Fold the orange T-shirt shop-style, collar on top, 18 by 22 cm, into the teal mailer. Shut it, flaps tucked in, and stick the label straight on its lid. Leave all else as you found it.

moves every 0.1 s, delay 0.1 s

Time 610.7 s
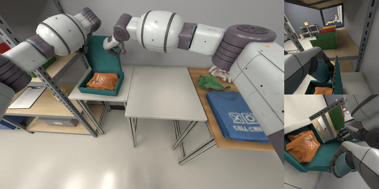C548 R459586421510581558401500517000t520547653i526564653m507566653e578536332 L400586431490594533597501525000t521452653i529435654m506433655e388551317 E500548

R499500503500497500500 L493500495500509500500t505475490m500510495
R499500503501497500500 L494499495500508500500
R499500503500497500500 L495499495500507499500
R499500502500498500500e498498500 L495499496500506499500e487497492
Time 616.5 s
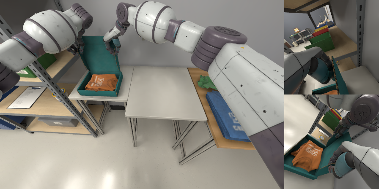C549 R457585423504599516402500520000t522549651i529567653m506570653e561538334 L395585428498598519600501507000t522449650i530431653m505429654e382548313 E500548

R500500496503500500500 L500500496502500499500
R500501493504500500500 L499501493504500500500
R500501491505500499500 L499501490505500500500
R499502488507500499500 L499503488507500499500t501487496i499510496m501506498
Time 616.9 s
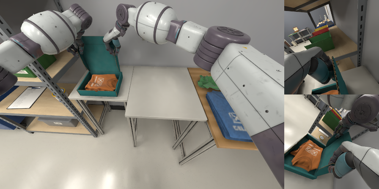C549 R457586422504598520402499520000t522550651i529567653m506570653e564538334 L395585426498598522600500507000t523449650i530431653m505429654e380549311 E500548

R498503486508500500500 L499504486508500499500t501485494i499512495m501507497
R499506484509500500500 L499505484509500499500t501482493i499514495m501508497
R499507482510500500500t502517494i500490496m500494498e522495497 L499506483510500499500t502481492i500515494e476507478
R499508481511500500500t502514495i500492497m500495498 L499507482511500499500
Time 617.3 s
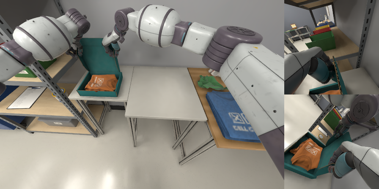C548 R456587417504595531402498520000t522550651i529567653m506571653e572537333 L395587421499594533600499507000t522449651i529432653m506429654e372553304 E500548

R499509480512500499500t502516494i500490496 L499510480512500499500t502480492m500508497
R499511480513499499500t502519492i499488495m500494497 L499512480513500499500
R499513480513499499500t503522491i499487495m500493497 L499513480513500499500
R499515479514500499500 L499515480514500499500
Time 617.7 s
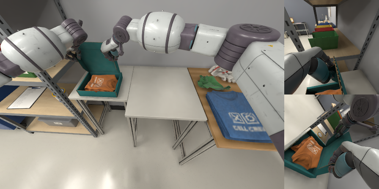C548 R456590410505588547402495520000t522550651i530567653m506570654e581536332 L395589414500587549600497507000t523449651i531432653m506430654e361556294 E500548

R499517480514500499500e512514497 L499517481514500499500
R498519481514500499500i500486494e510520497 L498519481514500499500e481509472
R499520482515500499500e509527496 L498520482515500499500e483508473
R499522483515500499500e507533495 L499521483515500499500e484509473
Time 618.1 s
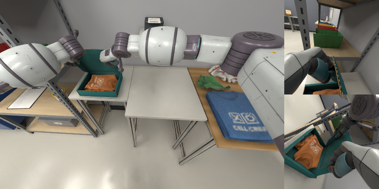C548 R456595402506577563402492518000t522550651i529567653m506570654e586541331 L394594406500576565600495506000t523449651i531432653m506430654e353561283 E500548

R499522484515500499500e505535495 L499522484515500499500
R499523486515500499500 L499522485514500499500
R500523487515501499500 L499523486514501499500
R500522489514501499500 L500522487514501499500
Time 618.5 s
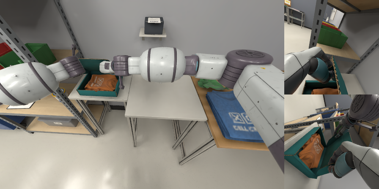C548 R455602395506562578402489516000t522550651i530567653m506570654e589555328 L394601399501560580600493505000t523449651i531432653m506430654e348564272 E500548

R500521490513501499500 L500521489513500499500e497518483
R500518493511500499500 L500518492510500499500e501524485
R500516495509500499500 L501516494509500499500e503532483
R500514496509501499500 L501515495509500500500e506539481
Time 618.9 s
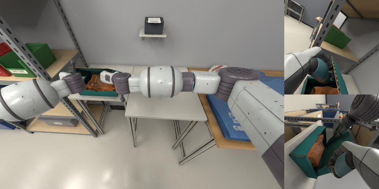C548 R455610391506547588402487514000t522550651i530567653m506570654e590568325 L394608395502545589600490503000t523449651i531432653m506430654e346571264 E500548

R500516495509501499500 L500516495509500500500e510545478
R499515496509500499500 L500516495509500500500e512546477
R500516496508500499500 L501516496509500500500e514545477
R500515497508501499500 L500516496508500500500e515542478
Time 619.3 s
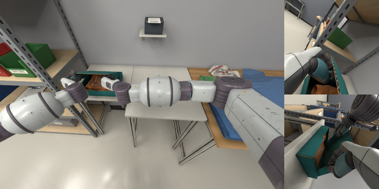C548 R455615389507536593402486512000t522550651i530567653m506569653e589577322 L394613393502534594599489501000t523449651i531432653m506430654e349588256 E500548

R500512498507501500500 L499513497507500500500e515535481
R500511499505500500500 L499512497505500500500e513528484
R500507500504500500500t503521491 L499508498504500500500e510520489
R500505500t503519493i500488495m500496498 L499506499e507513493
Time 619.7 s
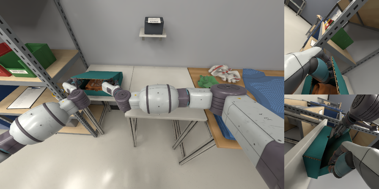C548 R455619387507527596402486511000t522550651i530567653m506569653e589584319 L394617391503525597599489500000t523449651i531432653m506430655e355602248 E500548

Rt502514495i500491497m500497499 L500504500501499500500e504507497
L500502500
hold
Lt501481492i498515494
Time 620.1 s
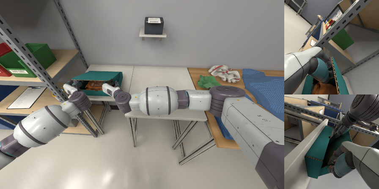C548 R455620387507525597402485511000t523550652i530567653m506570654e588585319 L394618391502523597599489500000t523449651i531432653m506430655e356605247 E500548

hold
Lt501488495i499510496m501505497
Lt501497499i501502499m500501499
Lt501500500i501500500m500499500
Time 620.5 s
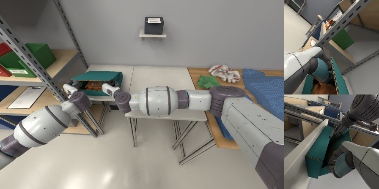C548 R455620387507525597402485511000t523549652i530567653m506570654e588585319 L394619391502523597599489501000t522449651i529432654m506429654e356605247 E500548

Rt502515494i499491496 Lt500501500i501499500
hold
Lt500501500i500499500m500499500
Lt500503500i500497500m500496500
L500500500t500504500i500496500
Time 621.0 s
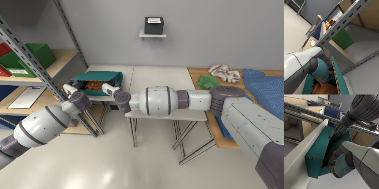C548 R455620387507525597402485511000t522549652i530567653m506570654e588585319 L394619391502523597599489501002t523451651i531429654m506427655e356605247 E500548

Lt500502500
Li500499500m500499499
Lt500502500m500498499
L500499498t499504501i500499500m500499500e501504496
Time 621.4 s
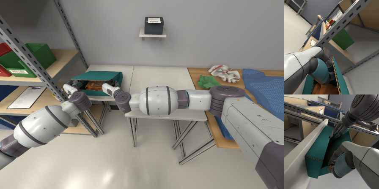C548 R455620387507525597402485511000t522550652i529567653m506570654e588585319 L394619391502523597599489501009t523454651i531426654m506423654e356605247 E500548

L500498496t499506501i499497500m500499500e502506493
Rt503516494i500490496 L500497494t499506501e502507491
Rt503518493i500489495m500496498 L500495492t499505501i499497501m500499500e502507489
Rt503515494i500491496m500497498 L500496488500501501500e502509485
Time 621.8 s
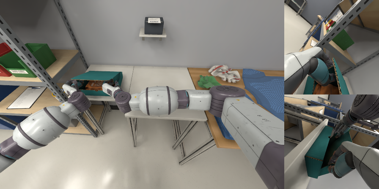C548 R455620387507525597402485511000t522550652i530567653m506570654e588585319 L394618389502523597599489500017t522460652i530423654m506422654e357607245 E500548

Rt503518493i499489495m500496498 L499495485i500498500e502510481
Rt503516494i499490496 L499495482499502502500i500499500e501509478
L499494479499502503500t500501500m500499500e500507475
Rt503514495i500491497m501497499 L499494476498503504500e497504473
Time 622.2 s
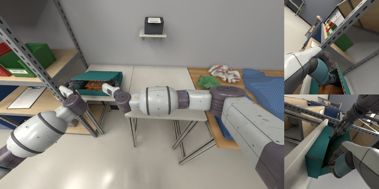C548 R455620387507525597402485511000t522550651i529567653m505570653e589585319 L393615382504524597600491498020t521462653i530421654m506421654e358610237 E500548

Rt503516494i500489496m501496499 L499493476498504504500t500502500i500499500e496501471
Rt503519493i500487495m501495498 L499492476498505505500t500501500e495499471
Rt503520492i500487494 L498491478498505505500t500501500m500499500e496498472
Rt503515494i500491496m500496498 L499492481497505505500e497499475
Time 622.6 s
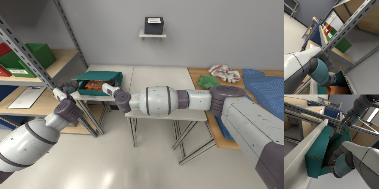C548 R455620387507525597402485511000t522550652i530567653m506570654e588585319 L393612372508528596600498492023t521464653i530420655m506420654e356611226 E500548

Rt503516494i499490496 L499491485497505506500t500501500i500499500m500498500e498499479
Rt503514495i499491497 L501491488496506507500e498498481
Rt503516494i499490496 L502490490496507508500t500502500i500498500m500498500e494493484
Rt503519492i500487494m500495498 L504489491495508509500e486481490
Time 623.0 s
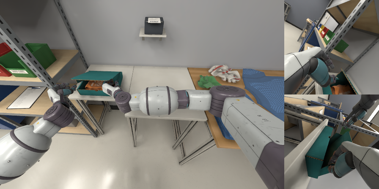C548 R455620387507525597402485511000t522550652i529567653m506570654e589585319 L393609366513534593599506484025t521465653i530419655m506419654e355610216 E500548

Rt503517493i500489495 L506490491494510511500t500502500i500498500m500498500
Rt503514495i500491496m500497499 L508488493493511512500
L510487494493512513500t500502500i500498500m500498500
L511487495493512513500
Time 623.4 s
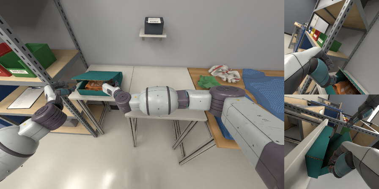C548 R455620387507525597402485511000t522550652i530567653m506571654e589585319 L397605362519544588593519470029t521467653i530417655m506416654e347599214 E500548

L512487496492512513500t500502500i500498500m500498500e475451507
L511488498492512513500m500499500e478450510
L512488500493512513500t501502500i500498500m500499500e482453512
L512488504493512512500m500499500e487461513
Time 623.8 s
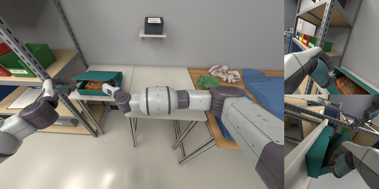C548 R455620387507525597402485511000t522550652i530567653m506571654e588585319 L401600360524557579582532452033t521468653i530415655m505415654e338581216 E500548

L512487508492512512500t500502500i500498500m500498500e491469516
Rt503515494i499490496m500495498 L513487512492512512500e495480517
R500500501500500500500t503517493i499489495 L515487516492512513500t500502500i500498500m500498500e498490520
Rt504520492i500487495m500494498 L516486519493512513500i500499500
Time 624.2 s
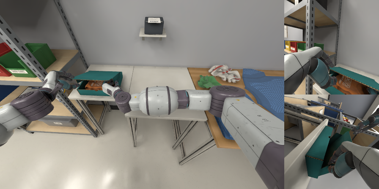C548 R455620387507525597402486511000t522550652i529567653m506571654e588585319 L407596363525569568566539436037t521470653i530413655m505413655e334569223 E500548

Rt504523491i500485494m501493498 L517487521493512513500t500502500i500499500m500498500
R500501500 L517488522493512512500i500499500
Rm501493497 L516489523493512512500t500502500i500498500
L515490522493511512500
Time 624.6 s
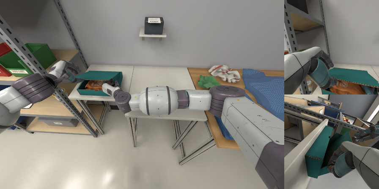C548 R455620387507524597402486511000t522550652i530567653m506570654e588585319 L414591371521580556546543422040t521472653i530411655m505411655e336571233 E500548

L514492520493510511500t500502500i500498500m500498500
L512494516494510510500
L510496512495509509500
L508499509496508508500
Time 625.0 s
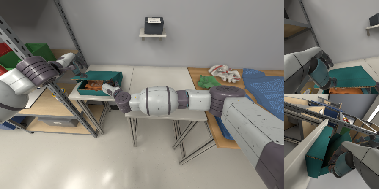C548 R455620387507524597402486511000t522550652i530567653m506570654e588585319 L419588378515588545526541413044t521474653i530409655m505409655e340575246 E500548

L507502507496508508500
L506505507495508508500
L506507506495507508500
L505509505496507507500
